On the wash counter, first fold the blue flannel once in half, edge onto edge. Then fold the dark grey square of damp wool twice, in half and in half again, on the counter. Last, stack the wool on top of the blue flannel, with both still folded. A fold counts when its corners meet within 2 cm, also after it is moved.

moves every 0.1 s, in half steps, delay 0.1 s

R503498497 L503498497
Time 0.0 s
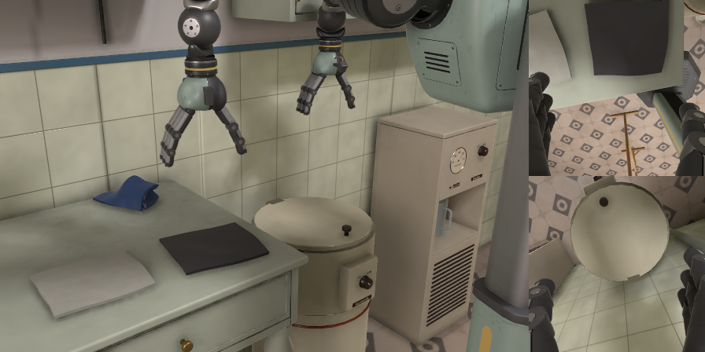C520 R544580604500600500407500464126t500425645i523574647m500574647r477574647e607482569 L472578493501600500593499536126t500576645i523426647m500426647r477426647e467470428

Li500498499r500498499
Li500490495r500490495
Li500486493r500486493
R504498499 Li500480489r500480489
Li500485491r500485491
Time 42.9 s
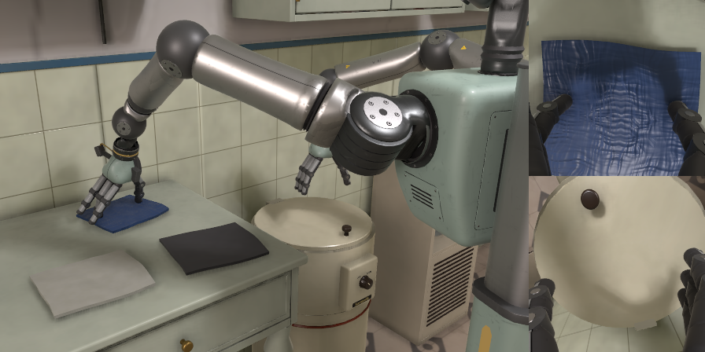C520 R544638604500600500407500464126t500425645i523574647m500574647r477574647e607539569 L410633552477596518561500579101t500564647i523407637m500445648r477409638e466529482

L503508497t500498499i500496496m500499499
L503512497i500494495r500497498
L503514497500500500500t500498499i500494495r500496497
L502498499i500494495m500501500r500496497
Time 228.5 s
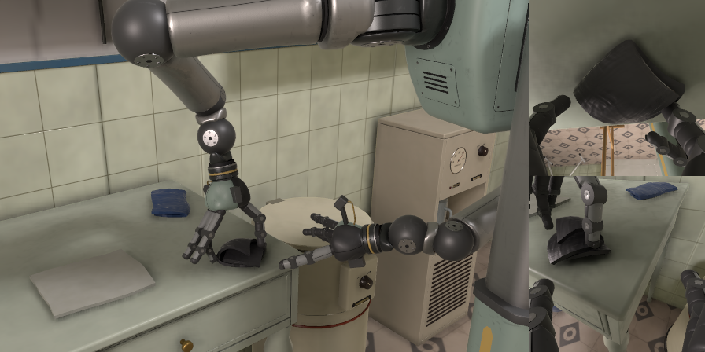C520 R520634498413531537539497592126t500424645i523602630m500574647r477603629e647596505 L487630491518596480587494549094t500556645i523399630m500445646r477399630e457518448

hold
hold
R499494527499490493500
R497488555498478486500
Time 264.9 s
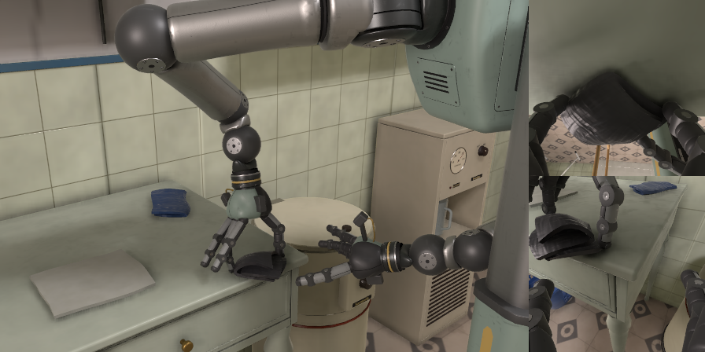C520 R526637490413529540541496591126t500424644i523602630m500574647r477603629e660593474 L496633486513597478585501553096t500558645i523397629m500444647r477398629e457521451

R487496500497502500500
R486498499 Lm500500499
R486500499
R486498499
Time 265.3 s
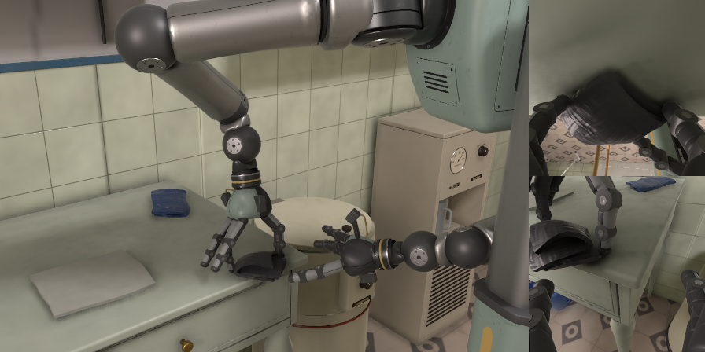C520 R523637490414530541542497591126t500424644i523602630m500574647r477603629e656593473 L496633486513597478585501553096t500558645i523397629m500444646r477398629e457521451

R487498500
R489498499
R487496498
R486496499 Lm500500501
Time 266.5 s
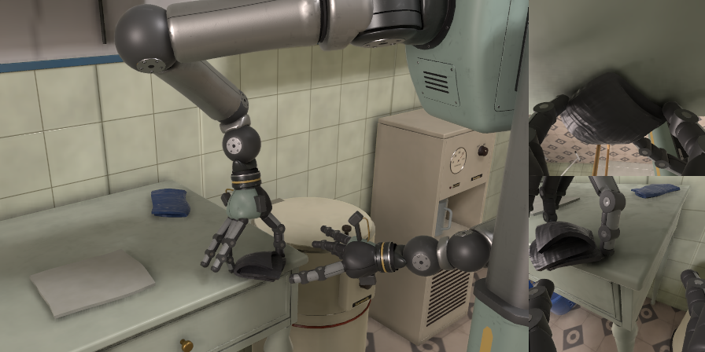C520 R525637490409521535535498593126t500424644i523602630m500574647r477603629e660594478 L497633486513597478585501553096t500558645i523397629m500444647r477398629e457521451

R525514505505482527500
R522516504505480527500
R518512503506484522500 Lt500500501
R511506501 Lt500500501m500500501
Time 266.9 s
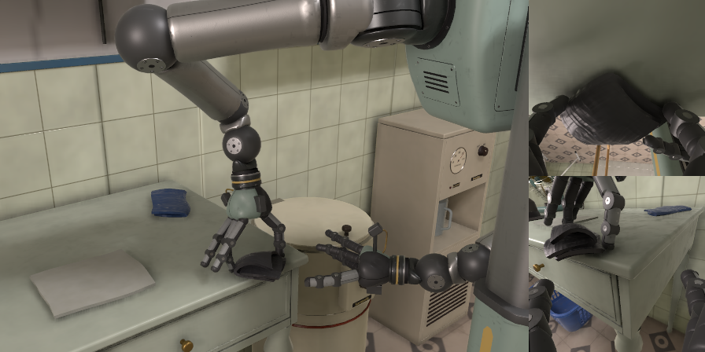C520 R529640491403502523523500597126t500424644i523602630m500574647r477603629e663596487 L496633486513597478585501553096t500558644i523397629m500444646r477398629e457521451

hold
hold
hold
L498474507501498502500
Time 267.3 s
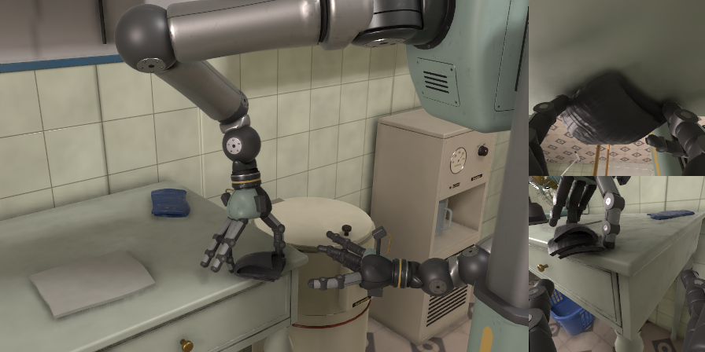C520 R530641491403501522522500597126t500424644i523602630m500574647r477603629e663596487 L496633486513597478585501553096t500558645i523397629m500444647r477398629e457521451

L493452514504498502500
L494440511505496503500
L495442504505494503500
L490456504510486505500
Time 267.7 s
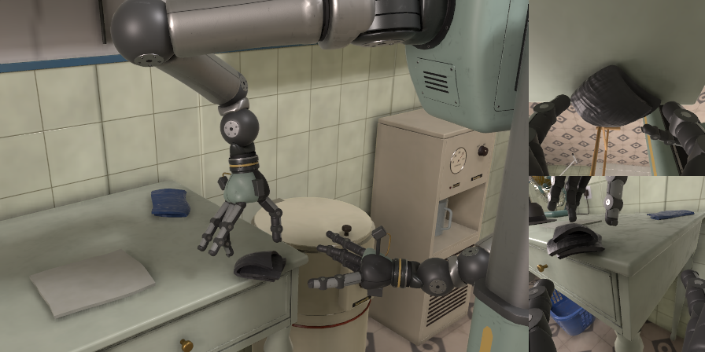C520 R530640491403501522522500597126t500424644i523602630m500574647r477603629e663596487 L495621488511598482583501555096t500558645i523397629m500444647r477398629e457517445

L483476502512480511500
L472486501513476512500
L463490503513474512500
L452494502515472514500
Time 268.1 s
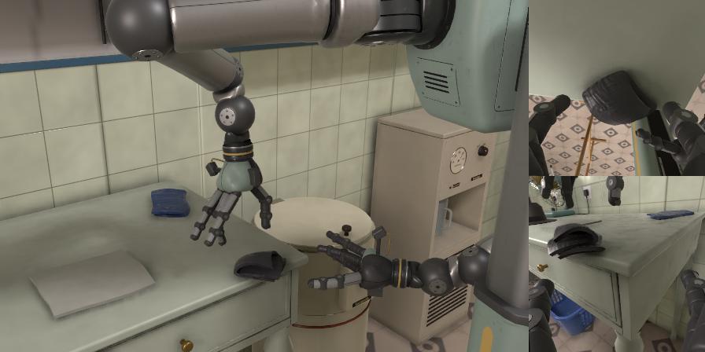C520 R530640491403501522522500597126t500424644i523602630m500574647r477603629e663596487 L489618489507599491574501567096t500558645i523397629m500444647r477398629e458515437

L449496502515474514500
L467496499509484508500
hold
hold
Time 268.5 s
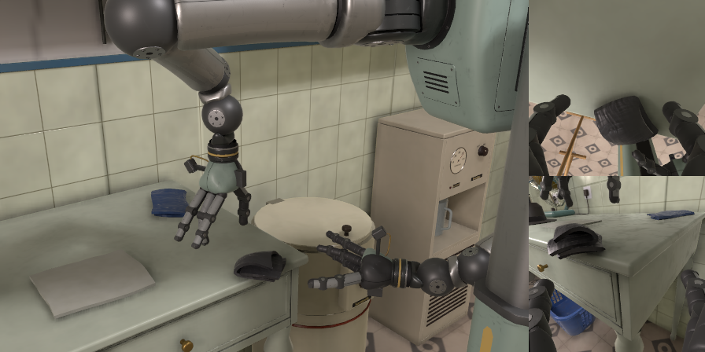C520 R530640491403501522522500597126t500424644i523602630m500574647r477603629e663596487 L480617489500600500563500578096t500558645i523397629m500444647r477398629e461513428

hold
hold
L503498500500460500500t500498500m500501500
L502498499500418500500t500495500m500504500
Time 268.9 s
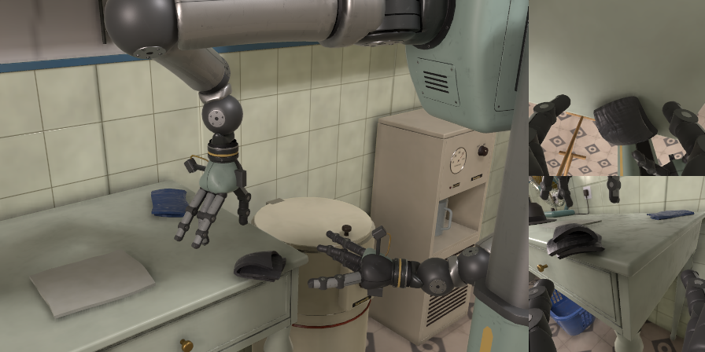C520 R530640491403501522522500597126t500424644i523602630m500574647r477603629e663596487 L481617490500600500553500585095t500557645i523397629m500444647r477398629e460513428

L502498499501404502500t500492500m500508500
L503498500501402502500t500489500m500510500
L504498499500402500500m500511500
L502498499500404500500t500493500m500511500
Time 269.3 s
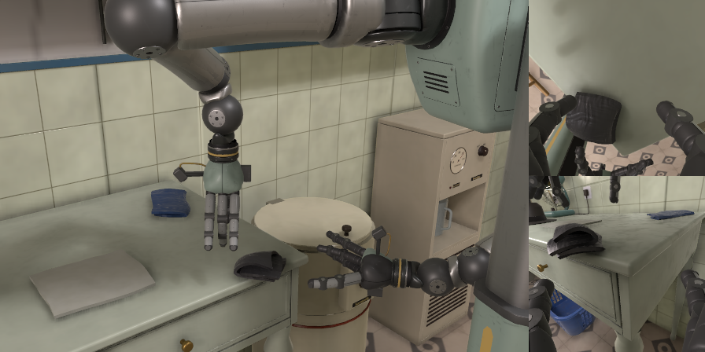C520 R530640491403501522522500597126t500424644i523602630m500574647r477603629e663596487 L481617490500600500492500600079t500549645i523397629m500453647r477398629e460513428

L502498499501400502500t500495500m500504500
L503498500501402502500t500494500m500505500
L504498499500400500500t500504500m500502500
L502498499500404500500t500500499i500502502m500509499r500502501
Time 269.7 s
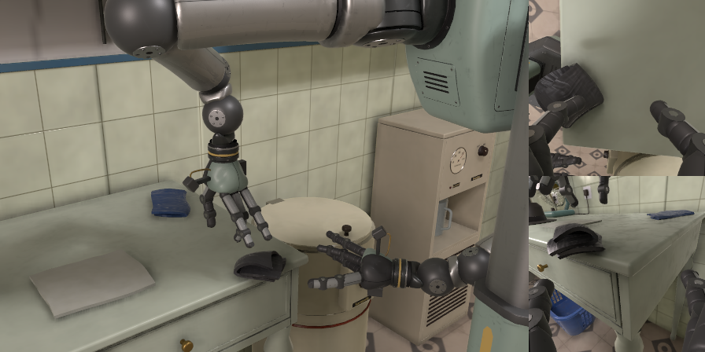C520 R530640491403501522522500597126t500424644i523602630m500574647r477603629e663596487 L481617490500600500426500568066t500544645i523397629m500460647r477398629e460513428

L502498499501402502500t500499500i500500501m500501500r500500499
L502498499501402502500t500496500r500499499
L503498500500402500500t500495500
L503498500500400500500t500497500m500504500r500499500
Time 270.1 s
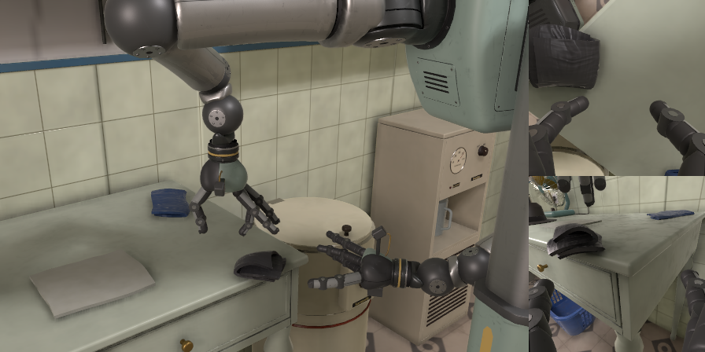C520 R530640491403501522522500597126t500424644i523602630m500574647r477603629e663596487 L481617490500600500400500491062t500543645i523399630m500462647r477397629e460513428

L503498497501402502500t500493499i500502501m500513498r500504503
L503498497501410502500t500498500i500498498m500499500r500501501
L502498499501442502500i500496497m500495500
L503498500500480500500i500497498
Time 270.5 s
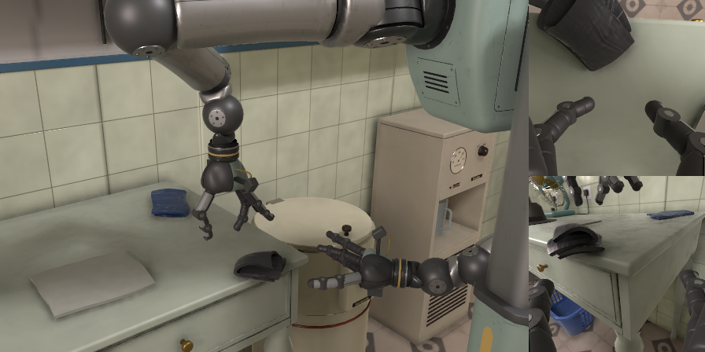C520 R530640491403501522522500597126t500424644i523602630m500574647r477603629e663596487 L481617490499600500424499435056t500539645i523400632m500465647r477398630e460512428

Li500497497
hold
Li500498498
hold
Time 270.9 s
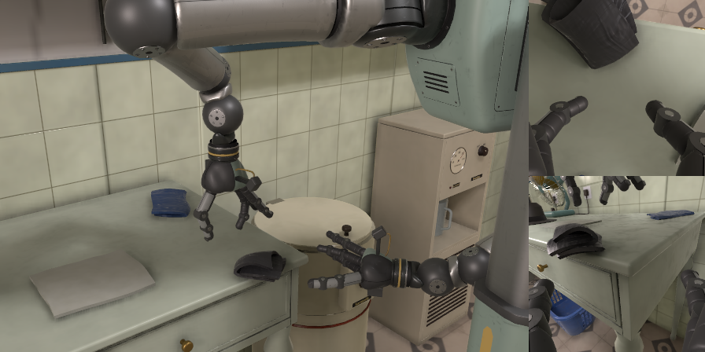C520 R530640491403501522522500597126t500424644i523602630m500574647r477603629e663596487 L481617490500600499424499435059t500540645i523400632m500462647r477398629e460513428

hold
hold
Li500497497
L502498499
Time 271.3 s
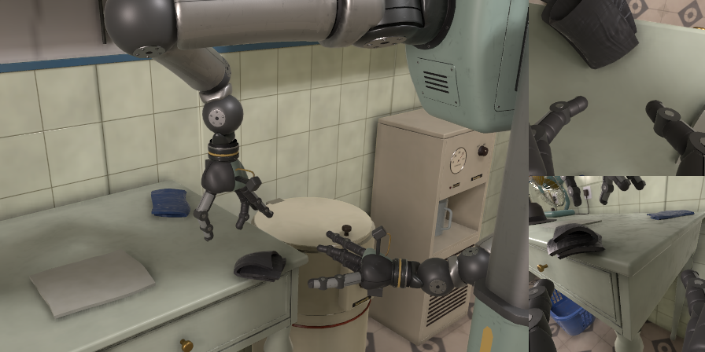C520 R530640491403501522522500597126t500424644i523602630m500574647r477603629e663596487 L481617490500600499424499435060t500540645i523399631m500462646r477398629e460513428

hold
hold
hold
Le500494497
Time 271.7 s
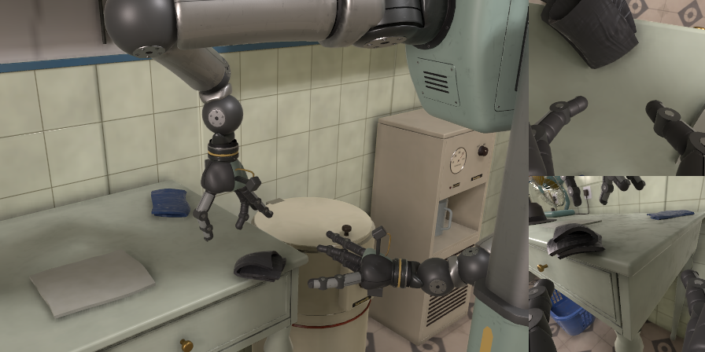C520 R530640491403501522522500597126t500424644i523602630m500574647r477603629e663596487 L481617490500600499424499435060t500540645i523400631m500462646r477398629e460513428

hold
Le500494497
Le500494497
Le500494497
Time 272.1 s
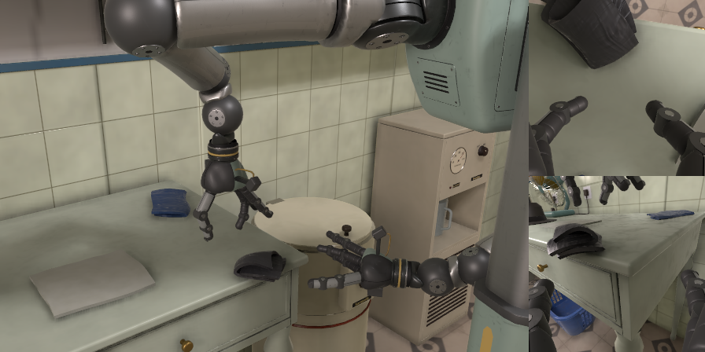C520 R530640491403501522522500597126t500424644i523602630m500574647r477603629e663596487 L481617490500600499424500435060t500540645i523400631m500462646r477398629e460512428

Le500494497
Le499494498
Le499494498
Le499494498
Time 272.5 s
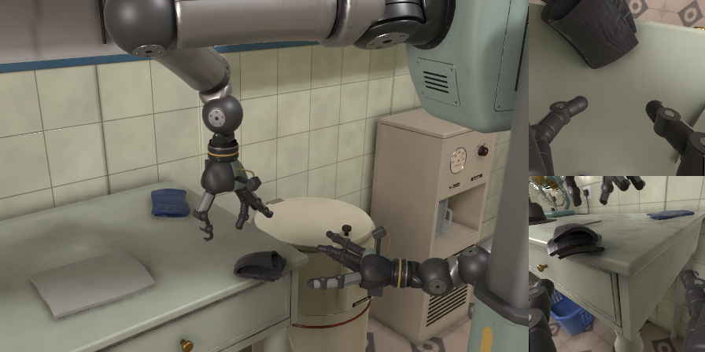C520 R530640491403501522522500597126t500424644i523602630m500574647r477603629e663596487 L481617490500600499424500435060t500540645i523400631m500462646r477398629e460512428

Le499494498
Le500496500
Le499498498
Le500496497
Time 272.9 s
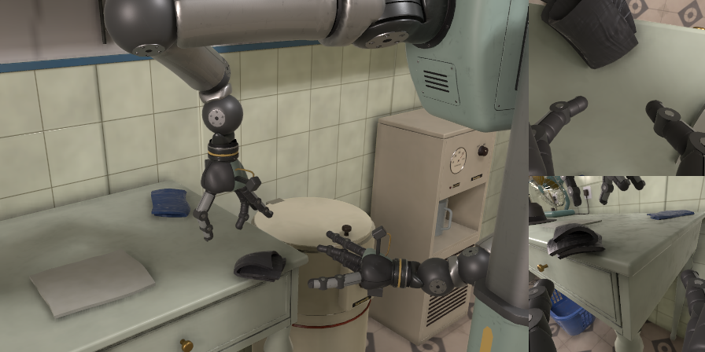C520 R530640491403501522522500597126t500424644i523602630m500574647r477603629e663595487 L481617490500600499424500435060t500540645i523400631m500462646r477398629e460512429

Le500496497
Le500494497
Le500496497
Le500496497
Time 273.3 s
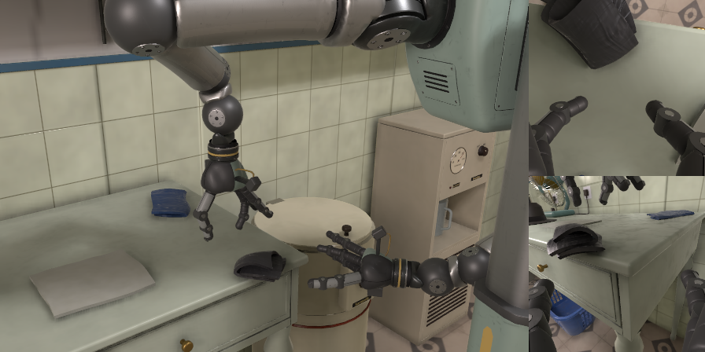C520 R530640491403501522522500597126t500424644i523602630m500574647r477603629e663595487 L481617490500600500424500435060t500540645i523400631m500462646r477398629e460512429

Le500496497
Le499498498
Le499498498
L501498502e499498498
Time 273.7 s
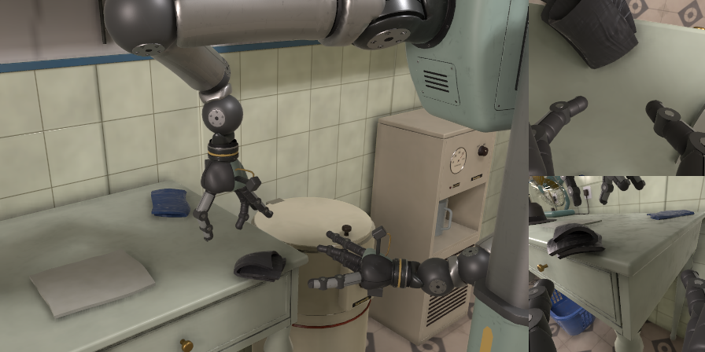C520 R530640491403501522522500597126t500424644i523602630m500574647r477603629e663595487 L481617490500600499424500435060t500540645i523400631m500462646r477398629e460512429

Le500496497
L502496499501500502500e500498497
Le500496500
L502498499e500498500
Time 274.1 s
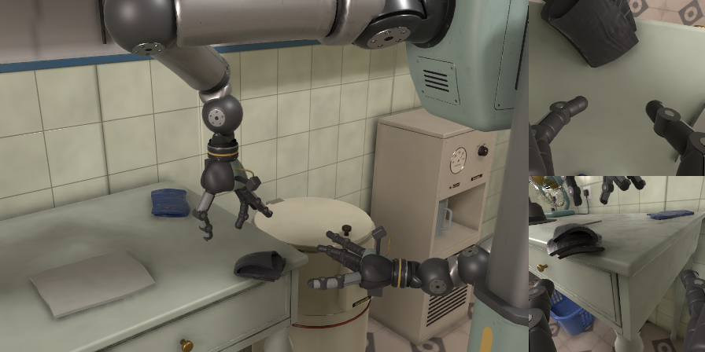C520 R530640491403501522522500597126t500424644i523602630m500574647r477603629e663595487 L480617490499600500424500435060t500540645i523400631m500462646r477398629e460511428

Le500498500
Le500500500
L503498500e500494503
Re501506502 Le498490504
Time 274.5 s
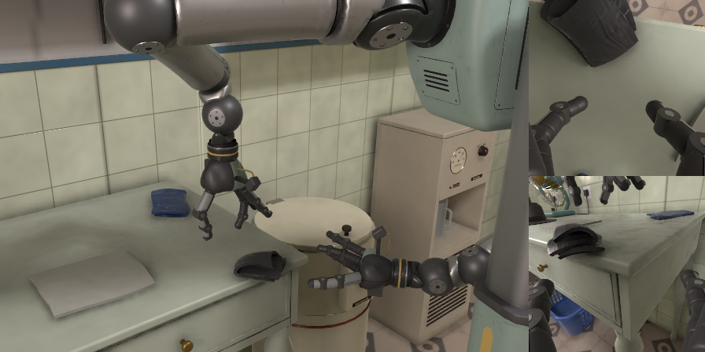C520 R530640491403501522522500597126t500424644i523602630m500574647r477603629e662595487 L480617490499600500424500435060t500540645i523400631m500462646r477398629e460511429

Re503510503 L505496490503494497500t500503500m500497500e498446510
R503500500 L515488468508482491500t500507500m500493500e502322567
L522478455512472487500t500510500m500490500e519228663
L538482449518466481500e528226701
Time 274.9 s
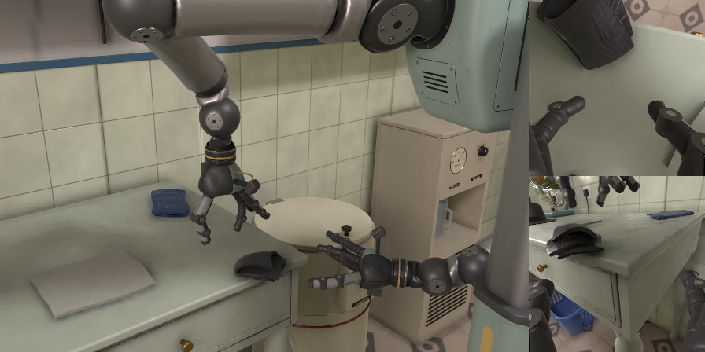C520 R530640491403501522522500597126t500424644i523602630m500574647r477603629e663596487 L479618487500600501430501429067t500543645i523400631m500458647r477398629e461508427

L556484454522466476500
L574486460525464471500
L578488462525462468500
L558488460522460473500
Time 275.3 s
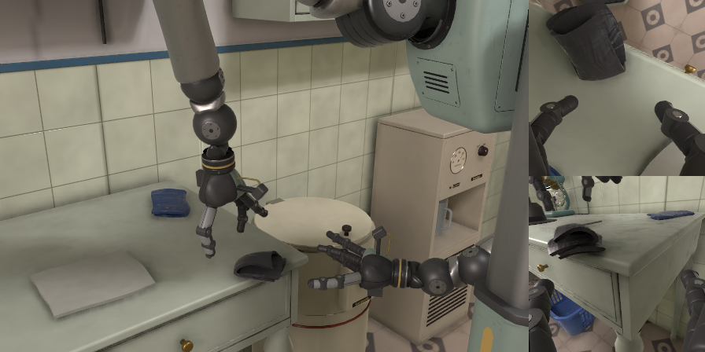C520 R530640491403501523523500597126t500424644i523602630m500574647r477603629e663596487 L487617476512598515452519414079t500549645i523400631m500452647r477398629e465474444

L531492460518464481500
L524500461515468484500
L525500465514468485500
L526500472514468485500
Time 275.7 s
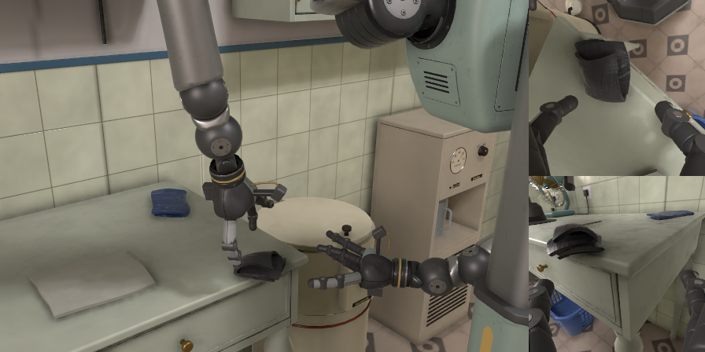C520 R529640491403501522522500597126t500424644i523602630m500574647r477603629e663596487 L493616470519594530479534408080t500549645i523400631m500452647r477398629e466473439

L527500476514470485500e493524485
L525502481515470487500e488532492
L527504482518472490500
L529508485524476495500
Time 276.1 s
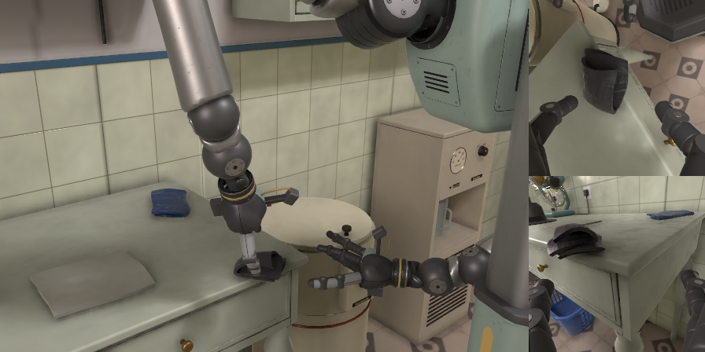C520 R530640491403501522522500597126t500424644i523602630m500574647r477603629e663596487 L498616466519588543501544410080t500549645i523400631m500452647r477398629e464478437

L534514487527476498500
L535520488528476499500
L537526491528476499500
L537532494530476498500
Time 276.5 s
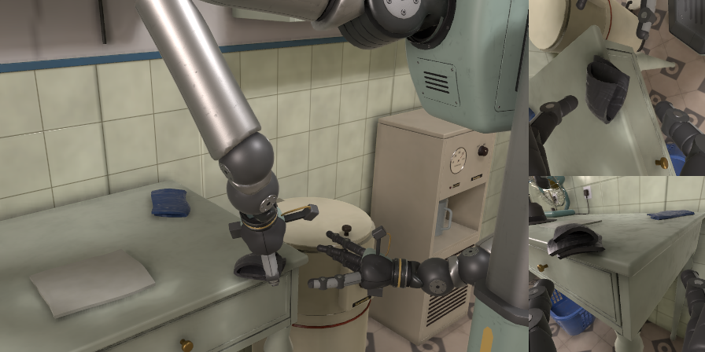C520 R530640491403501522522500597126t500424644i523602630m500574647r477603629e663596487 L504619464512577563518560422080t500549645i523400631m500452647r477398629e462495428

L533536498530476498500
L527536501528476499500
L519540510528476502500
L508548528526474506500
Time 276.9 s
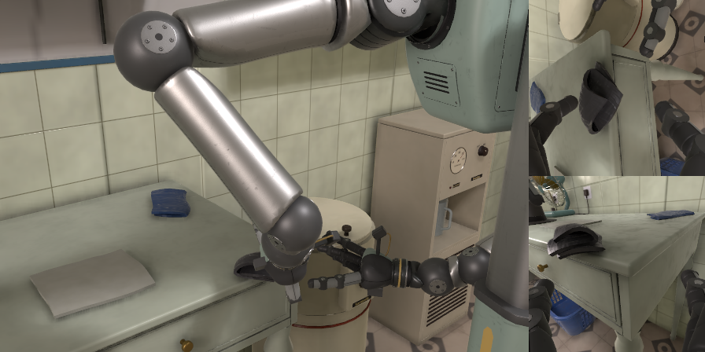C520 R530640491403501522522500597126t500424644i523602630m500574647r477603629e663596487 L510628464498559580533577444080t500549645i523400631m500452647r477398629e467529417

L496544538519478507500e545586472
L486524536508488503500e524534482
L483508526501496502500e503500495
L480502525
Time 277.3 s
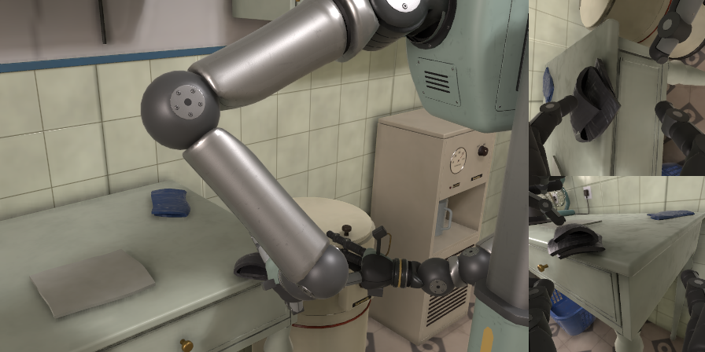C520 R530640491403501522522500597126t500424644i523602630m500574647r477603629e663596487 L507634472487551585535582456080t500549645i523400631m500452647r477398629e473539413

L481500524
L481500524
L484500524
L483498526
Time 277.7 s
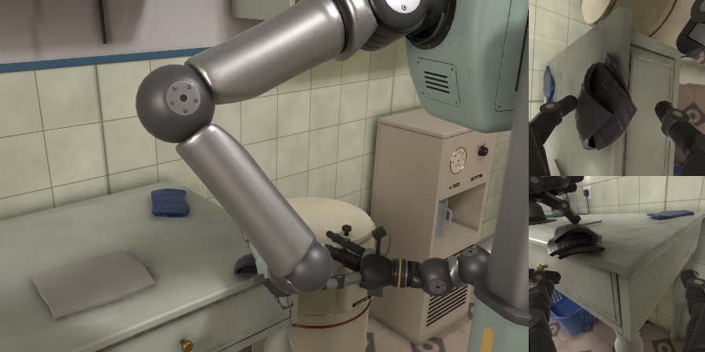C520 R530640491403501522522500597126t500424644i523602630m500574647r477603629e663596487 L503635477487552585535582455080t500549645i523400631m500452647r477398629e471537415

L487498519
L495498510
hold
hold
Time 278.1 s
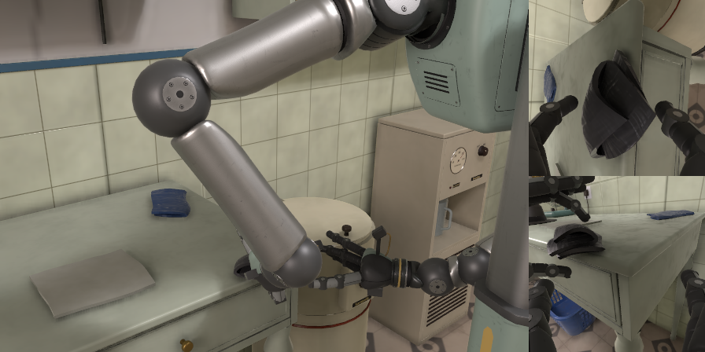C520 R530640491403501522522500597126t500424644i523602630m500574647r477603629e663596487 L501634479487552585535582455080t500549645i523400631m500452647r477398629e470536416

hold
hold
hold
L501498502
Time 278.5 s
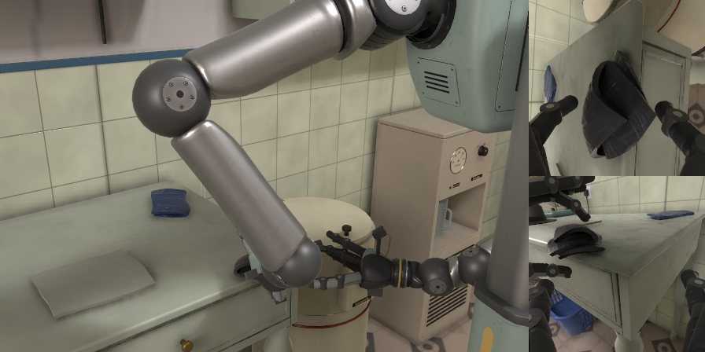C520 R530640491403501522522500597126t500424644i523602630m500574647r477603629e663596487 L501634479487552585535582455080t500549645i523400631m500452647r477398629e470536416

hold
hold
hold
L500498500t500496500i500498498m500503500
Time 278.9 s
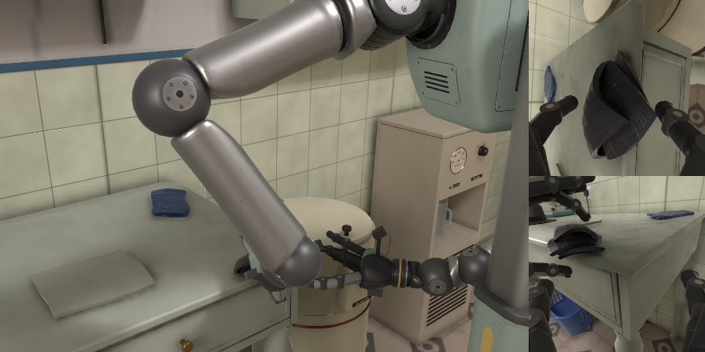C520 R530640491403501522522500597126t500424644i523602630m500574647r477603629e663596487 L501634479487552585535582455080t500549645i523400631m500452647r477398629e470536416

Lt500494500m500505500
L502496499t500495500m500505500
L503494497m500505500
L503492497m500505500
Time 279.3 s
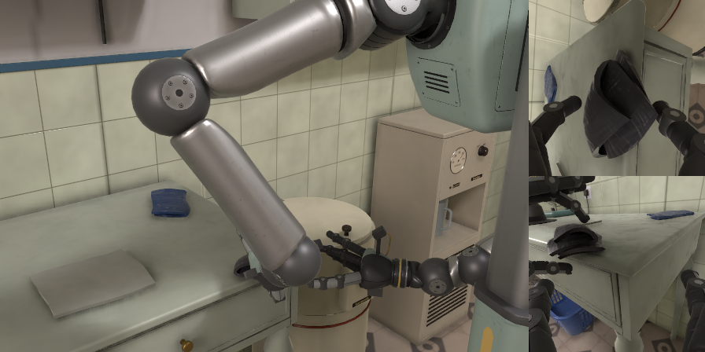C520 R530640491403501522522500597126t500424644i523602630m500574647r477603629e663596487 L501634479487552585535582455071t500545645i523400632m500456646r477398629e470536416

L503492497t500499500m500505500
L503492497t500496500m500505500
L503492497500498500500m500505500
L504494499t500495500m500505500
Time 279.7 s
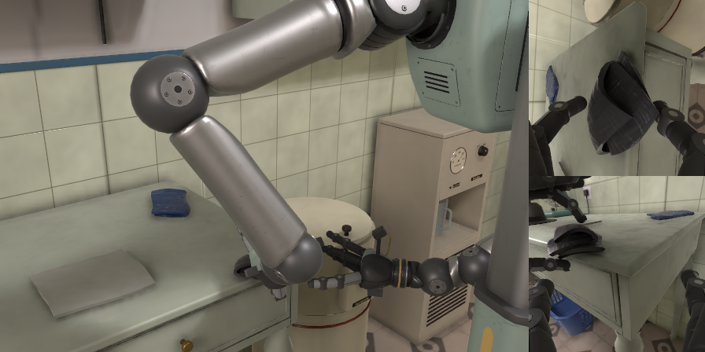C520 R530640491403501522522500597126t500424644i523602630m500574647r477603629e663596487 L501632479487552585536582455062t500542645i523400632m500463647r477398629e469535416

L506494498500500500500t500495500m500505500
L505494496t500495500m500505500
L505494496t500495500m500505500
Lt500495500m500505500
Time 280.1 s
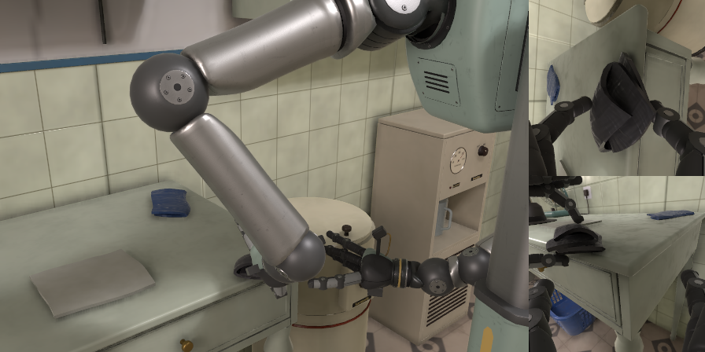C520 R530640491403501522522500597126t500424644i523602630m500574647r477603629e663596487 L502631478487552585536582455052t500537645i523400632m500468647r477398629e469534416

L503496497t500495500m500505500
L503496497t500495500m500505500
L505496496t500495500m500505500
Lt500495500m500505500
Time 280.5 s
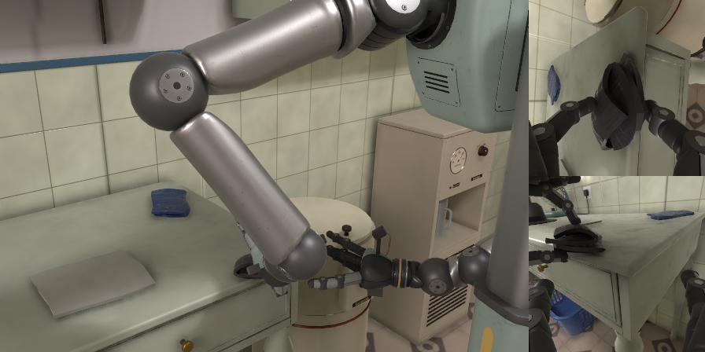C520 R530640491403501522522500597126t500424644i523602630m500574647r477603629e663596487 L502631477487552585536582455041t500532645i523400632m500474647r477398629e469534416

L504498499t500495500m500505500
Lt500494500m500505500
L504498499t500494500m500505500
L503500497t500494500m500505500
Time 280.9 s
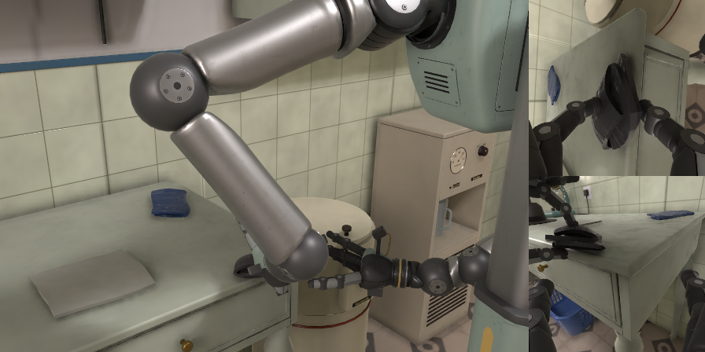C520 R530640491403501522522500597126t500424644i523602630m500574647r477603629e663596487 L502631477487552585536582455031t500527645i523400632m500479647r477398629e469534416

Lt500494500m500505500
L502500499t500494500m500505500
L503500500t500494500m500506500
Lt500494500m500506500
